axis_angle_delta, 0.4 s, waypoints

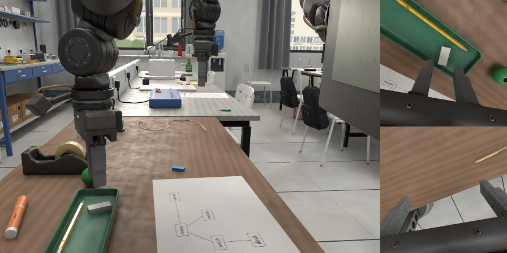R 393 -497 944, 0 0 -100, 0 -100 0, 110. L 544 2 824, 0 0 -100, 56 -83 0, 32. Camera 334 491 1041, 10 -97 -24, -99 -10 2

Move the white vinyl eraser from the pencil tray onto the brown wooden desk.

right position: 0.0 0.0 0.0
left position: -0.1 -0.3 -5.4; rotation: -0.44 -0.65 -0.62 0.2
